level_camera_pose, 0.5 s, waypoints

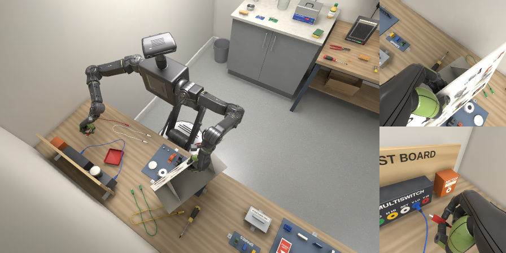R -747 1202 707, -5 90 -43, -100 -6 0, 1, tips 18 36 105, 18 58 108, 6 45 61, -11 44 55, -23 42 50. L -53 962 383, -66 71 22, -27 -51 82, 0, tips 17 -42 121, 24 -56 124, 6 -53 122, -10 -44 56, -22 -42 51. Base. Camera 1364, -5 85 53, 100 5 0
R313801427495590457400494500001t500500500i500500500m500500500r500500500l500500500 L487740346434571522473449582000t500500500i500500500m500500500r500500500l500500500 B500500500

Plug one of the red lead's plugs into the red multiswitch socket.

R313800427495590457400494500000t501514492i504484488m500501499l501500500 Lt503454462i495521489m499519487r500500501l501501501 B541506532
